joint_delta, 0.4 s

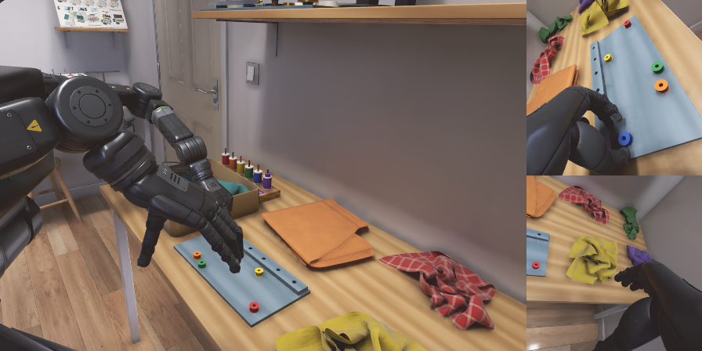R joints 119 80 -101 126 75 -73 48, 421 -327 270, 0 0 -100, 100 0 0, 96, tips 15 -12 123, 21 106 124, 4 106 125, -13 107 122, -28 104 102. L joints 78 51 -99 109 62 -38 19, 452 133 42, 0 0 -100, -66 76 0, 36, tips 15 -21 125, 24 -73 126, 6 -72 126, -10 -41 66, -21 -39 59. Torso joints 269. Base. Camera 456 -741 559, 14 91 -38, 99 -14 3

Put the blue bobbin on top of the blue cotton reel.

L480494497484484516499479t500489499i500512499m500511499r500500499l500500500 B500500500
